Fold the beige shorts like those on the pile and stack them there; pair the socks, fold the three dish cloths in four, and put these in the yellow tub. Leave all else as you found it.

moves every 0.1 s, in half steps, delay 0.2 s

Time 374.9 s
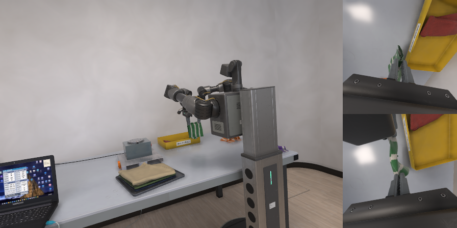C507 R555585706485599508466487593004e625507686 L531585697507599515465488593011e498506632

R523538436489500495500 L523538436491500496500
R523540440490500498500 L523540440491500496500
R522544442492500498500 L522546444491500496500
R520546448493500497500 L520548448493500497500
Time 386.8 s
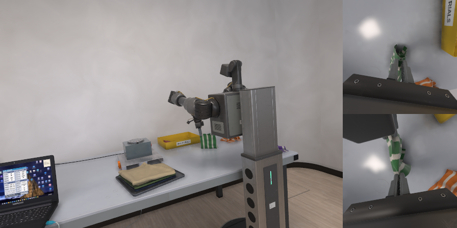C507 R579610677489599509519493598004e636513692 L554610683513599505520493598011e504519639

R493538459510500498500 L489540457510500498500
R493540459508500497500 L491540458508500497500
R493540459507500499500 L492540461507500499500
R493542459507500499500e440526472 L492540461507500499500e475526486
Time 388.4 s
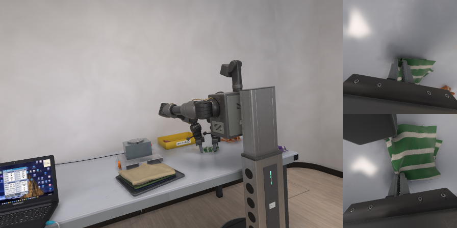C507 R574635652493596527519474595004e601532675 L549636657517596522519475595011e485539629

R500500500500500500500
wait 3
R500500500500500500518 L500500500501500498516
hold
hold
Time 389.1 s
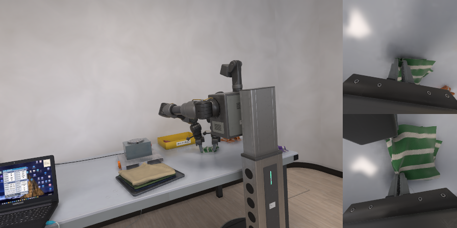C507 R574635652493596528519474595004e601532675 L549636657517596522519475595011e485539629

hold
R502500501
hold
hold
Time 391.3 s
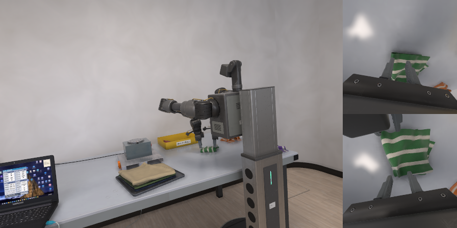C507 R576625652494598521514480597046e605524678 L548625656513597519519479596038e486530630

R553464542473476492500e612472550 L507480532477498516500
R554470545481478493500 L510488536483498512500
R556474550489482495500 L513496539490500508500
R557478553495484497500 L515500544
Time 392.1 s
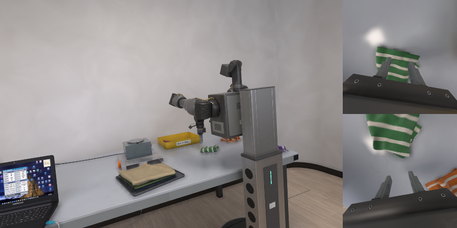C507 R598613672499600500485500599046e644514695 L553621672500600500520500598047e507523641

R537496535500492500500e544490501 L513506535
R518498517500496500500e522492499 L505504518
R504498506e509494500
Re500500500
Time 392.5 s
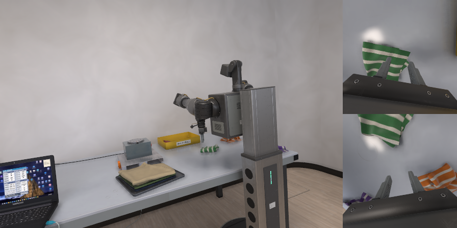C507 R607611681499600500478500598046e658512696 L557623681500600500520500598047e515524644

hold
hold
hold
L500514500
L498530499
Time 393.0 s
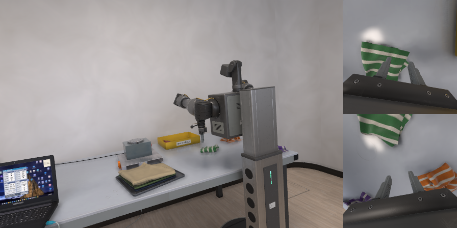C507 R607611681500600500478500598046e659512696 L556623681500600500520500598047e516525645

L498548499500502500500
L497554501
L499550502499502502500
L500536500
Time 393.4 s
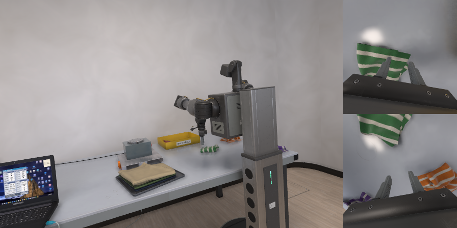C507 R607611681500600500478500598046e658512696 L556629681500600500521500598047e516529645

L500518500
hold
L500500500
hold
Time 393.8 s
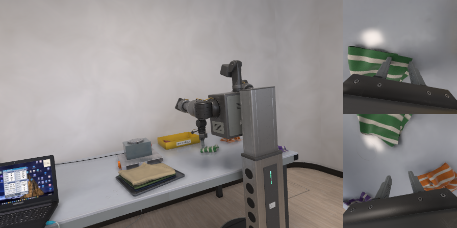C507 R607611681500600500478500598046e658512696 L556636682499600500521501598047e518535646

hold
L500502500
L500508500501500498500
L501514498
L501516498
L500514500
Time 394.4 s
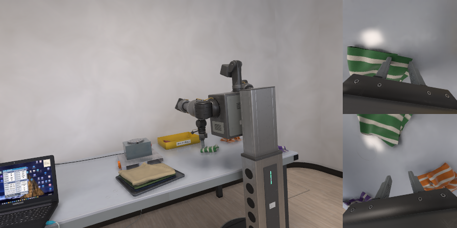C507 R607611681500600500478500598046e658512696 L556636682500600500521500598047e518535646

L500512500
L500510500
L500508500
L500506500
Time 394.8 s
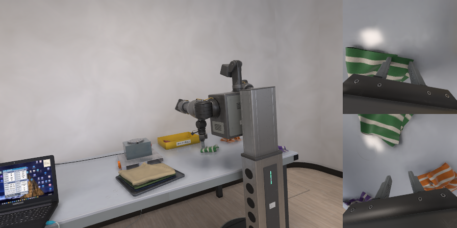C507 R608611681500600500478500598046e658512696 L556638681500600500521500598047e518537646

hold
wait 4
L500506500500500500490
L500506500500500500490
L500506500503500499490
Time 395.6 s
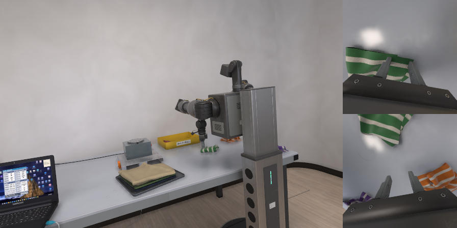C507 R607611681500600500478500598046e658512696 L556638681500600500521500598047e518537646

hold
R500500500 L500504500502500501490
L500506500500500500490
L499506502500500500490
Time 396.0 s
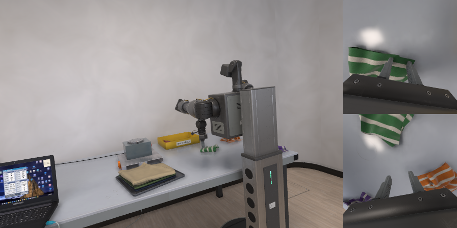C507 R608611681500600500478500598046e658512696 L556638681501600500521500598037e517537646

L499506502502500501490
L499506502502500501491
L500506500502500501491
L500506500500500500491
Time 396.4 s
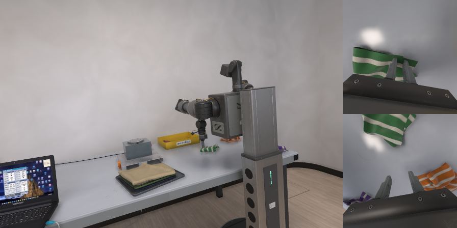C507 R608611681500600500478500598046e659512696 L556638681500600499521500598017e518537646

hold
L499506502500500500495
hold
hold
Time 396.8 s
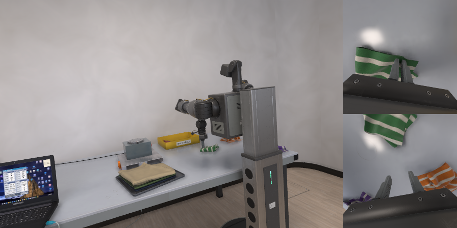C507 R608611681500600500478500598046e659512696 L556638681500600499522501598000e518537646

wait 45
L499490497
L496476494
L494458489
L495446482502500501500
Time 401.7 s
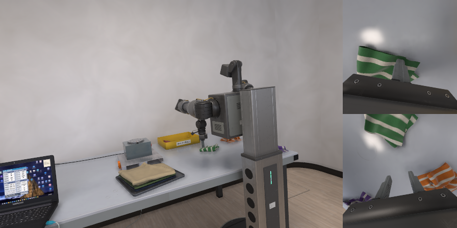C507 R608611681500600500478500598046e659512696 L556637681500600499522500598000e517536646

L493440477
L493442472
L490446469
L489448466
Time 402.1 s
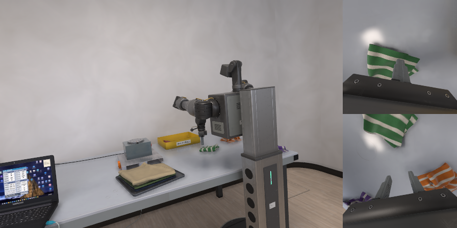C507 R608611681500600500478500598046e659512696 L555627678500600501522499598000e513529644

L487450461
L486452458e470460479
L489464462e475468482
L491476472e486474487
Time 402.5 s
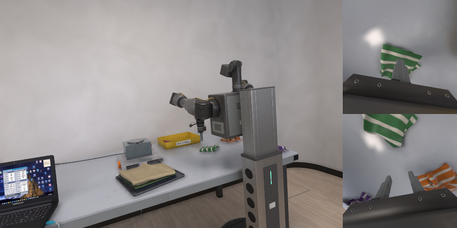C507 R608611681500600500478500598046e659512696 L553616670500600501522499598000e505519639

L496488485e494486493
Le495498497
L500500500
hold
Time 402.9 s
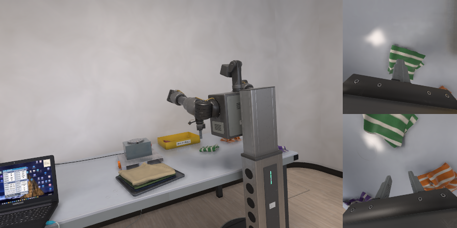C507 R607611681500600500478500598046e659512696 L551611665500600501522499598000e503515638

hold
hold
L505506513498500499540
L508512530497504501540
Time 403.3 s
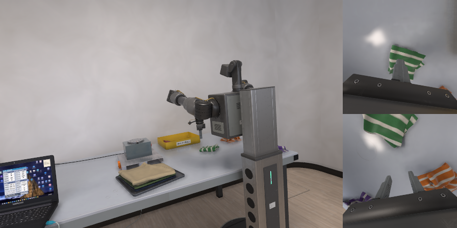C507 R607611681500600500478500598046e659512696 L551611665500600501522499598000e503516638

L513524548495506502540
L514530555495508502540
L515538553495508502500
L514542546495510502500
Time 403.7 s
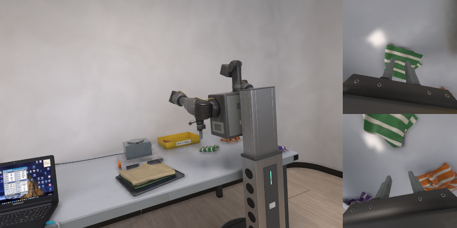C507 R607611681500600500478500598046e658512696 L553614672499600498524502597035e507518640

L513546539495508502500
L509548533497508501500
L507554528497506501500
R500500500 L506558520
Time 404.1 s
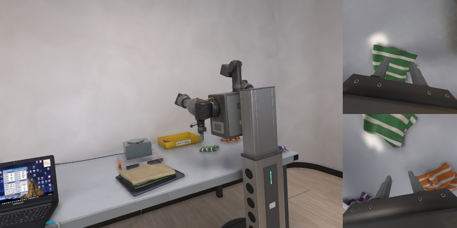C507 R608611681500600500478500598046e658512696 L555623681498600493530507595054e518525645

L505550513500502500500
L503536508
L500518504
hold
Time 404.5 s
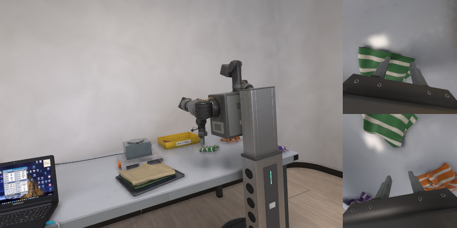C507 R608611681500600500478500598046e659512696 L557634685498600492532508594054e525534648

hold
hold
L502504501
L502510501
L501516498
